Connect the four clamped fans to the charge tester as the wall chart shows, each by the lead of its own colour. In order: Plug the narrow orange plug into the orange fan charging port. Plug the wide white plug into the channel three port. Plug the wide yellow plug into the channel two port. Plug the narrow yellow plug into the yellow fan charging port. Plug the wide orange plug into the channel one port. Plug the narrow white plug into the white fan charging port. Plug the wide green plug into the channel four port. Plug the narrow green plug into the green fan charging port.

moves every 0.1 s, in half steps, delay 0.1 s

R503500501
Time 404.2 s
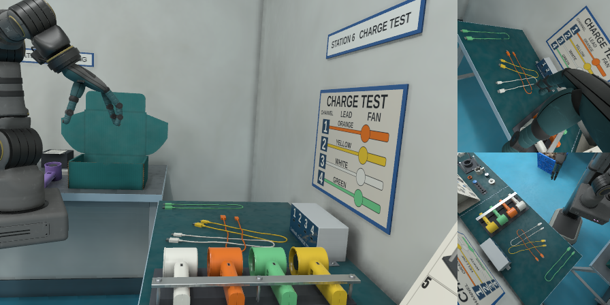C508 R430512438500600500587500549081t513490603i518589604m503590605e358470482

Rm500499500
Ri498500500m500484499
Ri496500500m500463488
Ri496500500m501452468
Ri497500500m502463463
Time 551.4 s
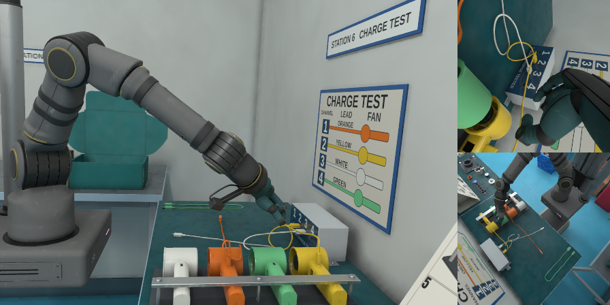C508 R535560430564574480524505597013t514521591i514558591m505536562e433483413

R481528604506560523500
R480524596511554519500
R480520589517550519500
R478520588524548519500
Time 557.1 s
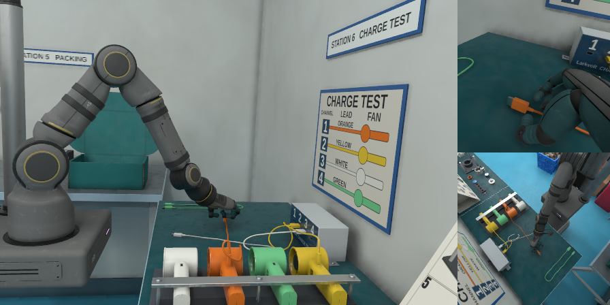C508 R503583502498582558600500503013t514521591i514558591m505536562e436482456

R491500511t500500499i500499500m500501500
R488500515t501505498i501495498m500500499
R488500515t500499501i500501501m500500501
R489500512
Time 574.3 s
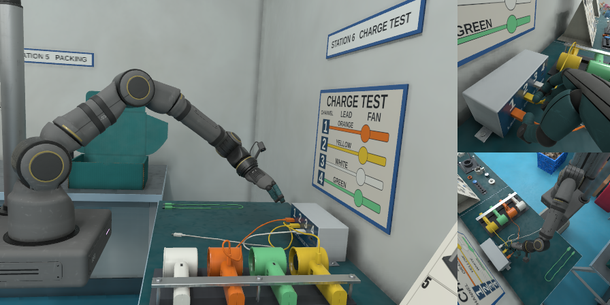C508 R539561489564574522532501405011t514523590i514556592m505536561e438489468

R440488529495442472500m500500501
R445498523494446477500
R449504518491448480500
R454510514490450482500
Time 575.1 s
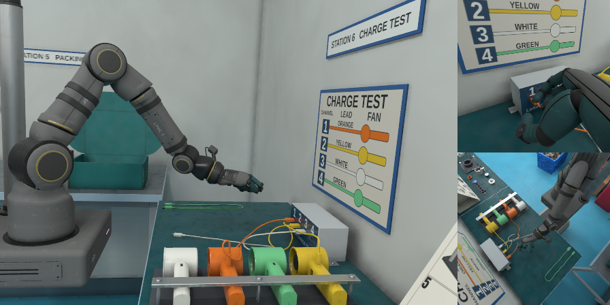C508 R523561495559562552576481437011t514522591i514556592m505536562e428480463

R454528497483440493500
R453530493481438494500
R454530489482436496500
R452528485483436500500
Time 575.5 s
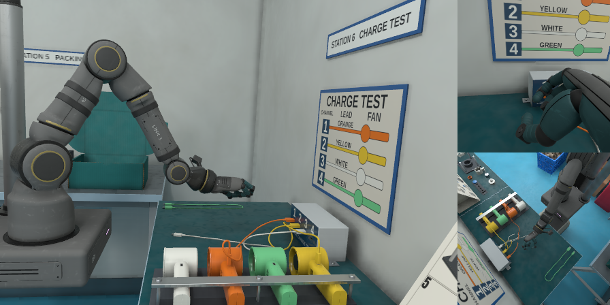C508 R515565495544565562590472466011t514522591i514556592m505536562e430479459

R454526482482434502500
R454524478480432505500
R455522475480432505500e519504474
R456520471481430507500
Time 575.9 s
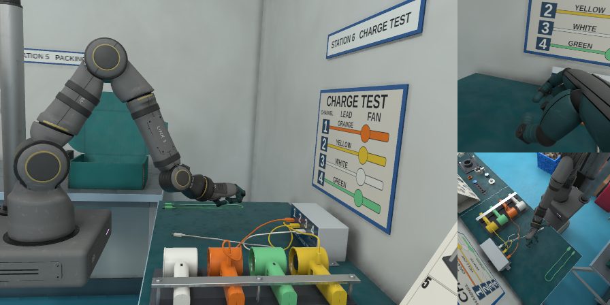C508 R507570493520571567595470503011t514522591i514556592m505536562e433479453

R455516469482428510500
R454514465481424513500
R453510461482420515500
R450508458482416517500
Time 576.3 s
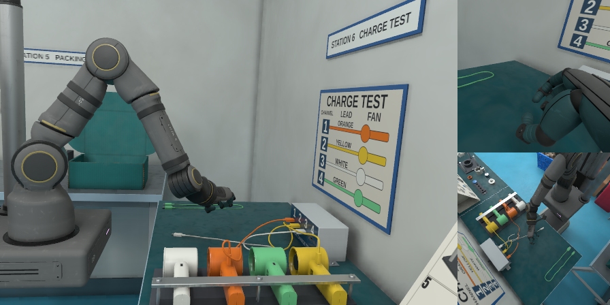C508 R497573488487579560585477547011t514522591i514556592m505536562e437481449

R449504456484414520500
R448500454484412522500
R450496454487412524500
R450494454490414525500
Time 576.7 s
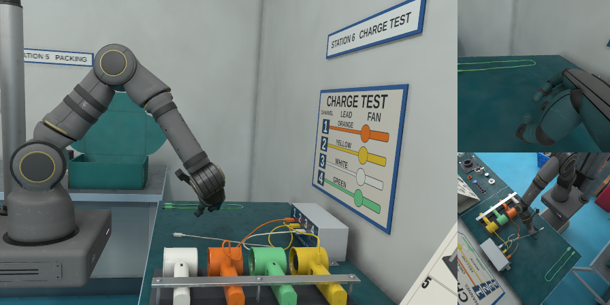C508 R488574481455580539555491583011t514522591i514556592m505536562e444485449

R454502459493422523500
R460516465495432521500
R472536476497450516500
R484554484499468509500
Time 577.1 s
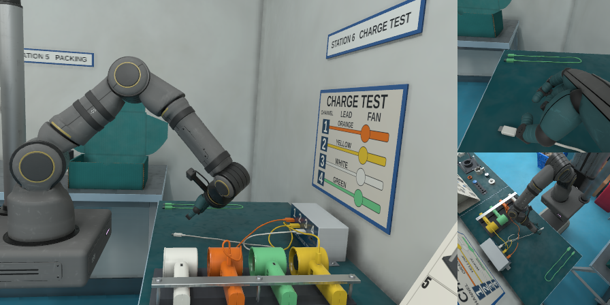C508 R479575474434574512517499599011t514522591i514556592m505536562e451492451

R493556492
R497546497501494502500
R500528500
R500514500
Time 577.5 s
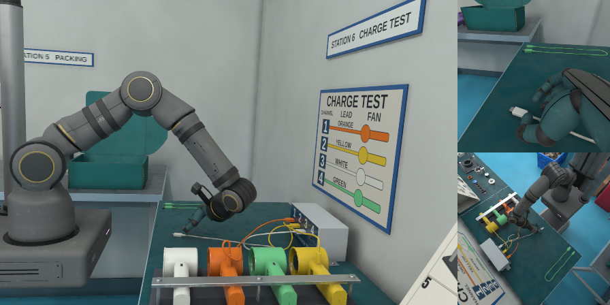C508 R478583472431572505507500600011t514522591i514556592m505536562e455498452

hold
hold
hold
R494502502
R489504504500502500500
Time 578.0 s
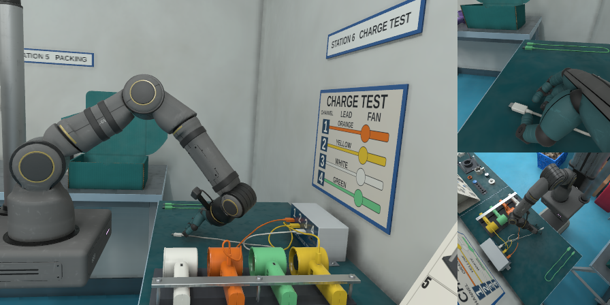C508 R478584472431572505507500600011t514522591i514556592m505536562e455498452

R484508508500504500500
R482512508
R486516507500504500500
R492518503
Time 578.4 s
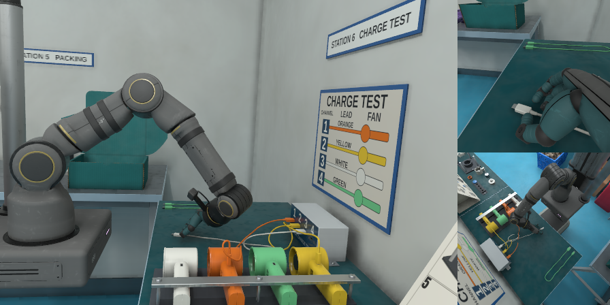C508 R476585473431572506509500600011t514522591i514556592m505536562e455498453

R498516501
R500512500
hold
hold
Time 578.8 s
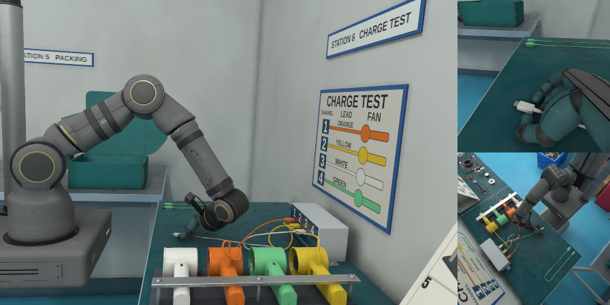C508 R475588474431572507510500599011t515522591i515556592m505536562e455498453

hold
R499504498
R499506498t499500500i499501500
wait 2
Rt498500500
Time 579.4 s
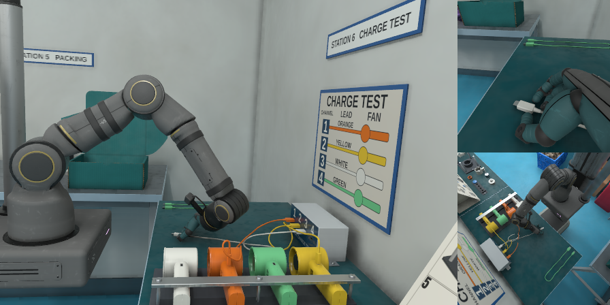C508 R475588474431572507510500600011t515523590i515556591m505536562e455499453

hold
Ri499501501
hold
Rt499505500i500496501
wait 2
Rt500503500i501495500
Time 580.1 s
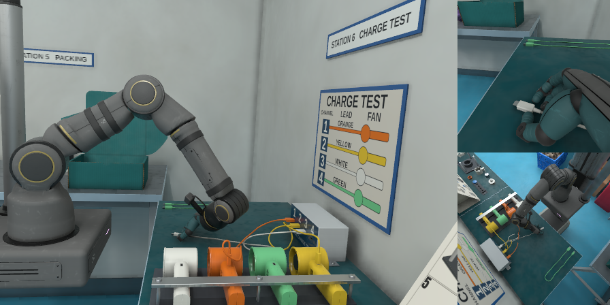C508 R475588474431572507510500600007t515526590i515554591m505536562e455499453

hold
Ri500495500
R499502498t499501500i500496500
R499500498t499500500i499501500
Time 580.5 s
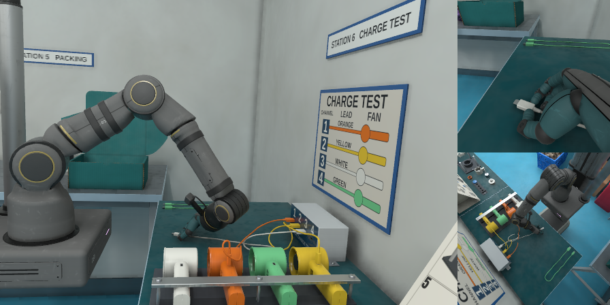C508 R475588474431572507510500599003t516528590i515550591m505536562e455499453

R499496498i500498499
R501492497t500503498i501495498m500500498
R501484497t500505498i501493498m500500497
R499476498t500503499i501496499
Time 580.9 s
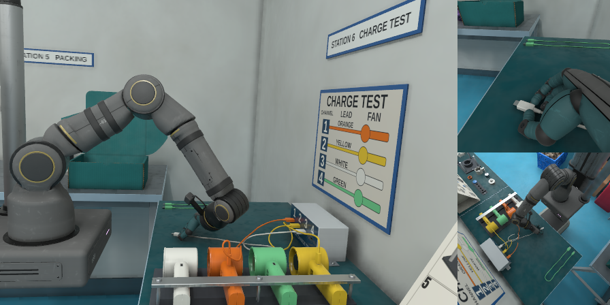C508 R475587474431572507510500599002t515528590i516549591m506536561e455498453

R499474498t500502499i500498499m500500497
R500476500m500500497
R500482500
Rt500502500m500500498
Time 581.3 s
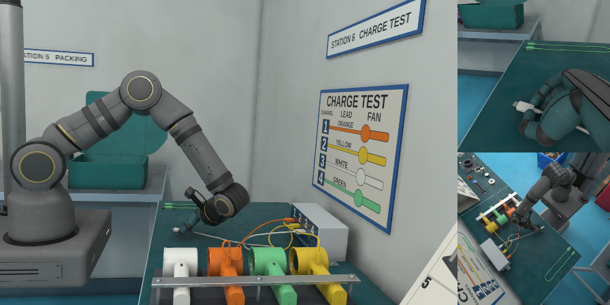C508 R475584474431572507510500599002t515528590i515549591m506536558e453496453

hold
hold
hold
R501486497t501504498i501496498m500501499
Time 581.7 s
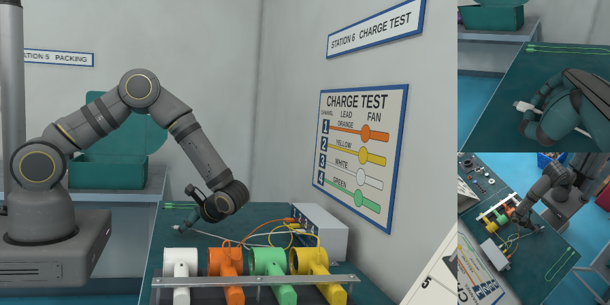C508 R475583474431572507510500599003t515527590i515549591m506536556e453495453

R501470497t500505498
R504448488502498493500i501495498m500501498
R507434477505498483500
R514432455508496468500m500500498
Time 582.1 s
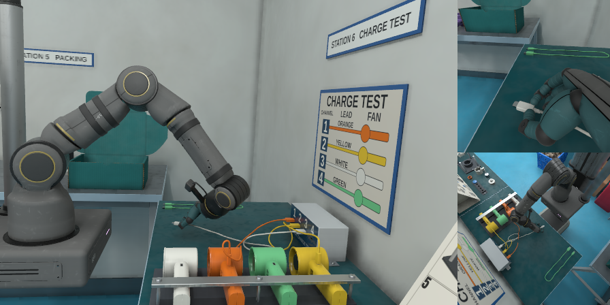C508 R475578473432573507510500600003t515528590i516549591m506538555e449491451

R519440434510494454500
R523450420511492445500t501506498i501494497
R524456411513492438500t501507497i501493496
R525460407514492436500t501508497i501492496
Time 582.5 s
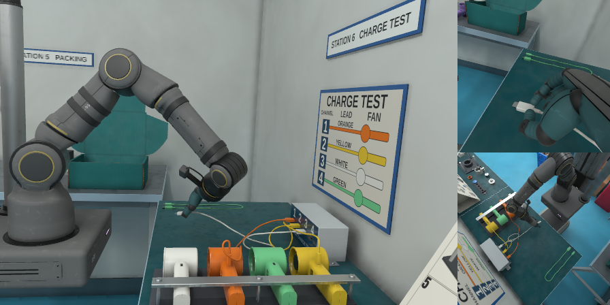C508 R479569463452587510506492600002t515528590i515549592m506537553e441483445

R524464405513494434500t501509496i502491495
R522466404511496433500t501506497i501494497
R519468402511498433500t501504498i501495498
R516472401511500433500
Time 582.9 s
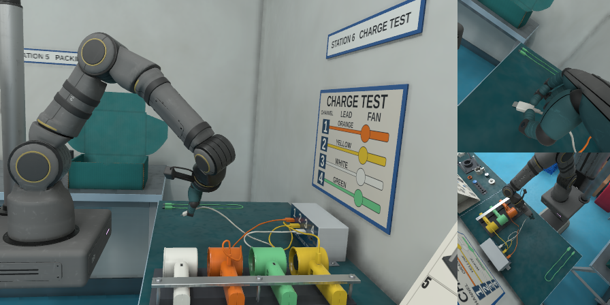C508 R483564450482597515499484599002t515528590i516549592m506537553e435479440

R514476400509502433500
R509480399506504432500t500504498
R503484399502504432500
R495490400497506431500
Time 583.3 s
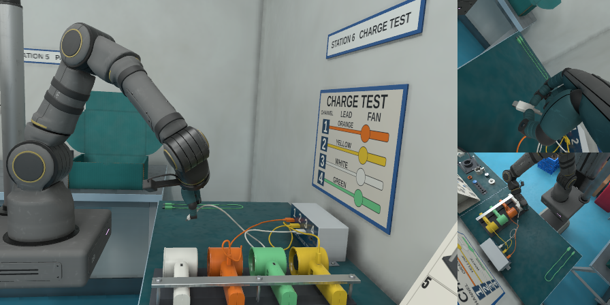C508 R487560434520596521493480598002t515528590i516548592m506537553e429476435

R489494400492506433500i501495497
R480500401486508435500
R475506405482508441500t501505498
R478518419481506452500t500504498
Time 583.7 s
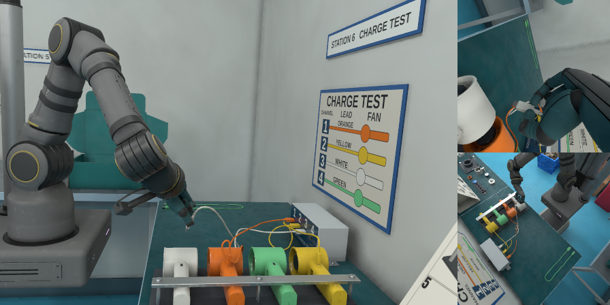C508 R487558416558580517489487599002t515528590i516548592m506537553e425475429

R483530434483504464500i500496498
R491540455490502478500
R495542472
R500534487
